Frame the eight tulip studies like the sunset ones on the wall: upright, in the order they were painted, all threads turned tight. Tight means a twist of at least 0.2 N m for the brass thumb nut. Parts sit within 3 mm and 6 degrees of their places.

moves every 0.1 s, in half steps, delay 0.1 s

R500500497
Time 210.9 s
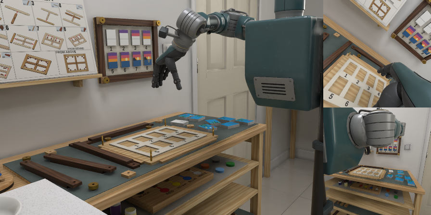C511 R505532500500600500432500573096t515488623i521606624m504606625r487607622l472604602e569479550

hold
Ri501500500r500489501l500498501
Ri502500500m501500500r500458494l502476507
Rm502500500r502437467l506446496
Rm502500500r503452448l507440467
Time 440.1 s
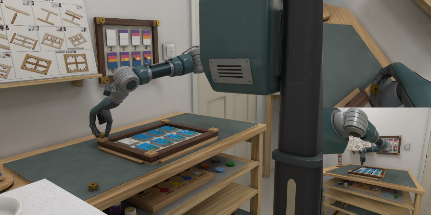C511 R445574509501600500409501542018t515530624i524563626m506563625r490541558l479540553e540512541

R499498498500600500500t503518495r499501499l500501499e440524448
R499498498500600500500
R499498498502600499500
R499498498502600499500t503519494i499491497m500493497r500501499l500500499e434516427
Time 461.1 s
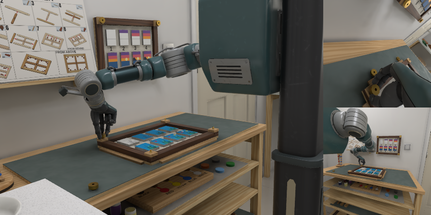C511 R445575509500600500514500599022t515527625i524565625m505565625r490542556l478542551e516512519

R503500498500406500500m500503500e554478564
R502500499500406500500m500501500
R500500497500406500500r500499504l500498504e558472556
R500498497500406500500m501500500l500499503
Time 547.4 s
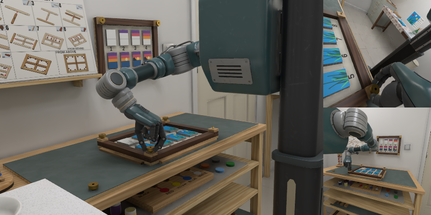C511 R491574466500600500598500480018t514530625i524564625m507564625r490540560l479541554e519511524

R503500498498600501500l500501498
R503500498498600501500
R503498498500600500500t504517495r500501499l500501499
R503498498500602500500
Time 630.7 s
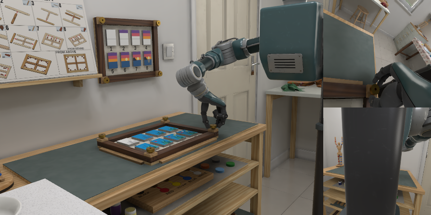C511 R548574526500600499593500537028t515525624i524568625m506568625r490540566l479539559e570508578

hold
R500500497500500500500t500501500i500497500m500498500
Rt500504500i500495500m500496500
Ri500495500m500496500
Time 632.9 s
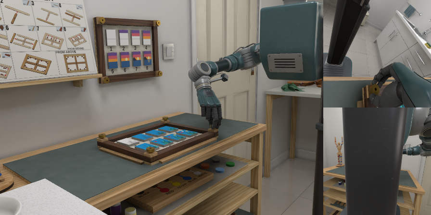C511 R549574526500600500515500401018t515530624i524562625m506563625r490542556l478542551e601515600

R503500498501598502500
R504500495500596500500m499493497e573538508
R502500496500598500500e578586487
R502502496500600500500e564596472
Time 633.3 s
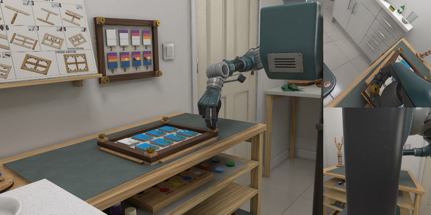C511 R549574526501600500447500415017t514530624i525562625m506563625r490543556l478542551e615516605

R502502496501602502500
R500500497503602500500t505515496
R500500497503602500500
R500500497503600500500
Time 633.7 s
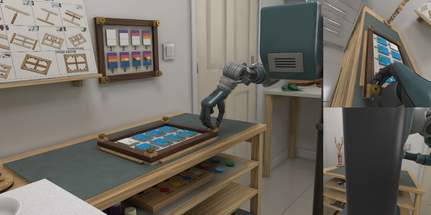C511 R549574526500600500404500472017t515530624i525562625m506563625r490543556l478542551e625534598

R500500497503592500500e458568437
R499500496502580499500e449550445
R499500496502552499500
R502500496
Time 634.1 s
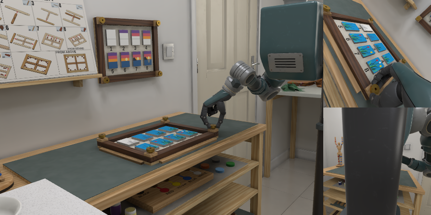C511 R549574526500600499405500532017t515530624i525562625m506563625r490543556l478542551e618548586

hold
hold
R500500497502486499500t503513496i498492498m500494498
R500500497502468499500t501505499i499496499m500497499
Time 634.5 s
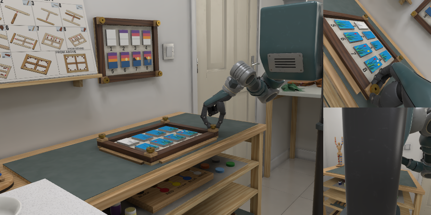C511 R549574526500600500407500536017t516530624i525563625m506563625r490543556l478542551e616550584

R500500497502440499500t499500500i500501500m500501500
R500500497500416500500t499499500e539432566
R500500497500406500500t500498500i500501500m500502500
R500500497500404500500t500498500i500502500m500502500
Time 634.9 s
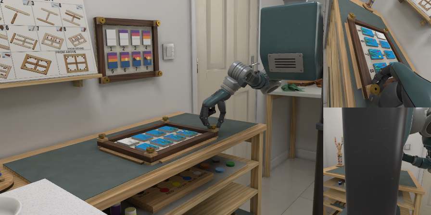C511 R549574526500600501401500489021t516529624i525565626m506565625r490543556l478542551e621542593

R500500497499402498500t500497500i500502500m500503500
R499500498497402500500t500498500
R499500498498404501500t500499500
R499500498500406500500i500502500r500499502l500499501
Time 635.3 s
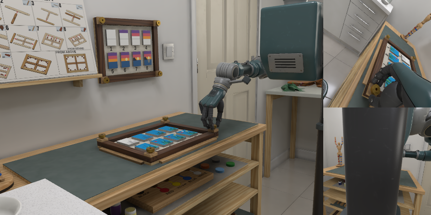C511 R549574526500600500431500427026t516526624i525567626m506568625r490543556l478542551e622525603

R499500498500406500500i499501500r500498506l501498505
R499500498499404498500t499499500i499501500r500499504l500499504
R500498497499402498500m501501500r501497504l501498503
R500498497500402500500r501498504l501498503
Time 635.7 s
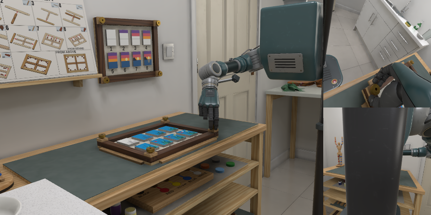C511 R549574526500600500492500400027t515526624i524568626m506568625r490542561l478540555e611518603

R499500496500402500500l501499504
R499500496502402499500r500500502e416490460
R500500497502402499500r499500502
R500500497503402500500
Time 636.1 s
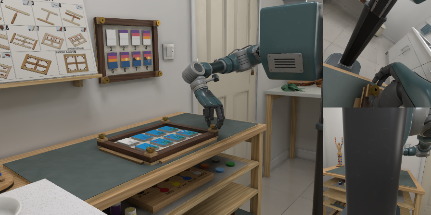C511 R549574526500600500559500419028t515525624i524568626m507569625r491539565l479539559e594517596

R500500497501402502500r500501501e427480452
R500500497500402500500
R500500497502402499500e440476453
R500500497503404500500e438452454
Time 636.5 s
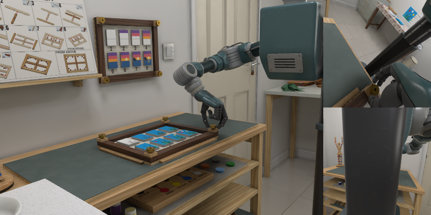C511 R549574526500600499597500477028t515525624i524568626m507569625r490540566l479539559e579513587

R499498498503414500500
R499500498502428499500e473494470
R502500496499456498500
R503500498500484500500
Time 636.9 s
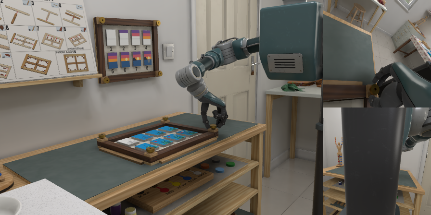C511 R548574526500600500594500535028t515525624i524568626m507569625r490540566l479539559e570507578

hold
hold
Rt500501500i500497499m500498500
Rt500504500i500494499m500496500
Ri500495500m500496500
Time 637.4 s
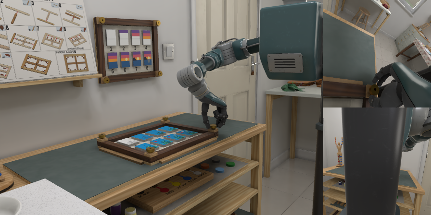C511 R549574526500600500593500537028t515525624i524568625m507568625r490540566l479539559e569508578

Rt500504500i500496500m500495500
Rt500499500i500502500m500495500
Rm500495500
Rt500504499i499497499m500499499
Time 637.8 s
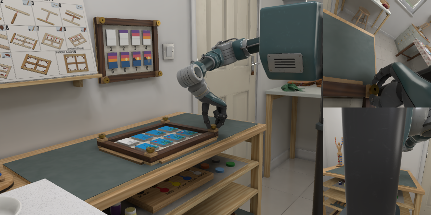C511 R549574526500600500593500537021t515527624i524564625m507563625r490540566l479539559e569508578

Rt501510498i499494499m499497498r500500498l500501498
R499500498500504500500t501509498r500500497l501500497
R499500498500536500500t501509498i499495499m500496498l501500497e506488511
R499500498500574500500t501510497i499494498m500495498r500500497l501500498
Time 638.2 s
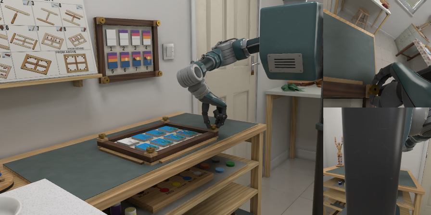C511 R549574526500600500593500536019t515529624i524564625m506562625r490540564l479539558e570508578

R499500498500596500500t501512497i499493498r500500497l500500498e537506540
R500500500498602501500t502513497i499492498m500493498l500500498
R500500500498600501500t502514497i499491498r500500497l500500498e567532553
R500500500500600500500t503515496m500492497l500501498
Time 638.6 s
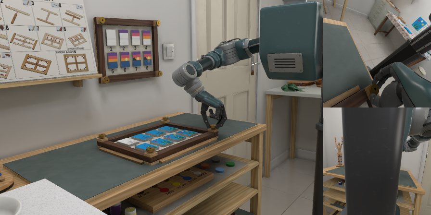C511 R548574526500600500597500476018t514530624i524564625m506563625r491540561l479539555e576509585

R500500500500602500500i498491497r500501497l500501498
R502502499500602500500l500501498e584514552
R502500499498600501500r499501498
R502500499501600502500
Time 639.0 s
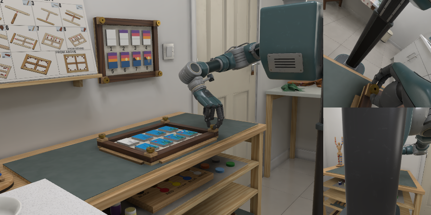C511 R548574526500600500556500417018t513530624i524563625m507562625r491541557l479540552e592514596

R502500499501600502500t504515495r499501499l500501499e583500538
R502502499498600501500
R503500498498600501500
R505500496500598500500t504515496i498490497r500502500e575540507
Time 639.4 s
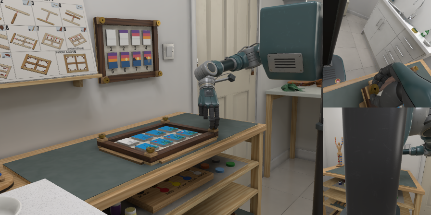C511 R548574526500600500488500401018t514530624i524563625m507562625r490542556l478542551e608514603

R504500495500596500500e576584485
R505502496501600502500
R504502495501602502500e542582466
R502500496501602502500
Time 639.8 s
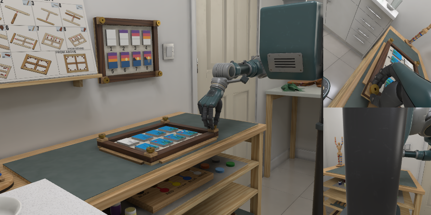C511 R549574526501600500426500433018t514530624i523563625m507562625r490543556l478542551e622526602

R502500496501602502500
R501500494503600500500
R501500494503592500500e458568437
R501500494501580502500e453550443
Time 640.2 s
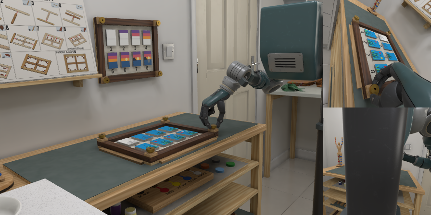C511 R549574527500600500400500499018t514530624i523563625m506562625r490543556l478542551e623543591

R501500494501550502500
R501500494502520499500t505516495m499493497
R501500494502504499500
hold
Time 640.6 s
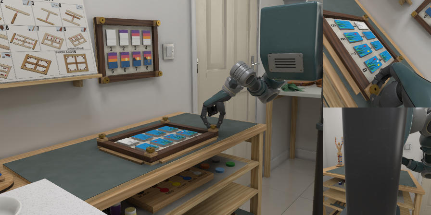C511 R549574527500600500407500536018t514529624i523563625m506562625r490543556l478542551e616550583

Rt504514496i499492498m500495498
R501500494502488499500t502506499i500497499m500498499
R501500494502474499500t500499500i500501500m500501500
R500500497500446500500t500499500m500501500
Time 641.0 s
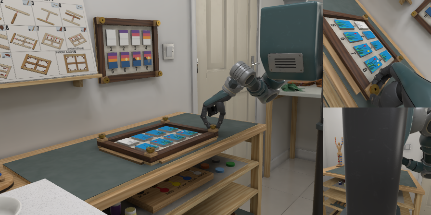C511 R549574526500600500406500534018t514529624i524563625m506562625r490543556l478542551e616550584

R500500497500420500500t500498500i500502500m500501500e540434567
R502498499500406500500t500498500i500502500m500502500
R502498499500402500500t499497500i500503500m500503500
R500500497500402500500t500498500
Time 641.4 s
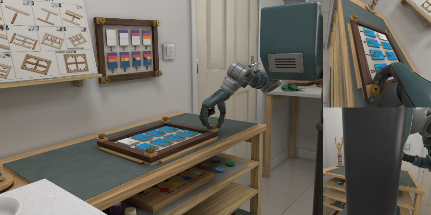C511 R549574526500600500401501485023t515527624i524566625m505565625r490543556l478542551e622539595

R499498498498402501500t500499500
R499498498498402501500m500501500r500499502l500499501
R497498500500404500500r500498503l500499504
R499500498500404500500m501501500r500497504l500499503
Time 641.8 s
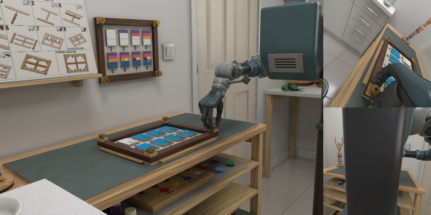C511 R549574526500600500434500425027t514525624i524568625m505567625r490543557l478541551e620523603

R499500498500404500500i500501500r500497504l501499505
R500498497499402498500t501500500r500498504
R499498496499402498500r500500502l500500503
R499498496500402500500r500500502l500500502
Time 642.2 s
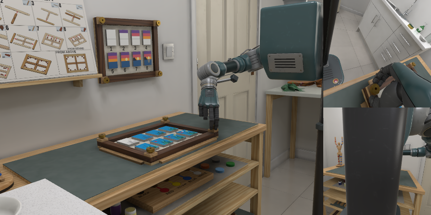C511 R549574527500600500497500400028t515525624i524569625m506568625r490539562l479540557e608517602

R499500496500402500500r500500502
R500500497502402499500r500500502e418488456
R500500497502402499500l501500501
R500500497501402502500r500501501
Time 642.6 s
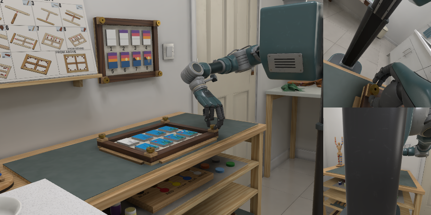C511 R549574526500600499563500422028t515525624i524569625m506568625r490539565l478540559e591517594

R502502496501402502500l500499501e431482451
R500500497503402500500
R498498497502404499500e434450452
R500498497502412499500
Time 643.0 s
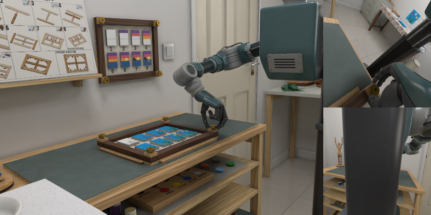C511 R549574527499600500598501483028t515525624i524569625m506568625r490540566l478539560e577513584

R502500499502424499500e470486470
R503502498500450500500e488514481
R500500497500478500500
hold
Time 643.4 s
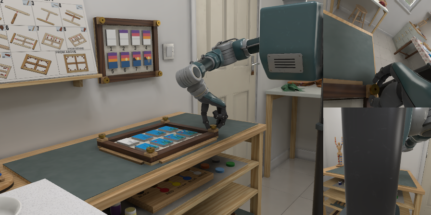C511 R549574526500600500594500535028t515525624i524569625m506568625r490540566l478539560e570509578

hold
Rt500501500i500499500m500499500
Rt500505500i500495500m500495500
hold
Rt500504500i500495500m500495500
